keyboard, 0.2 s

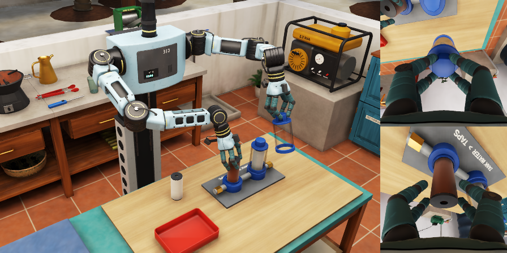R 191 913 1200, 36 93 -11, 30 0 95, 53, tips 19 -35 132, 19 34 131, -19 34 131, -19 -34 131. L 357 702 1227, 20 95 -26, 89 -6 46, 18, tips 20 16 130, 19 -18 130, -19 -17 130, -19 17 130. Base. Camera 1065, 1 53 85, 100 -1 0

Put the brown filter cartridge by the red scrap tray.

R> x1 thumb 0 3 0 index 0 -3 0 middle 0 -3 0 ring 0 3 0 L> x15
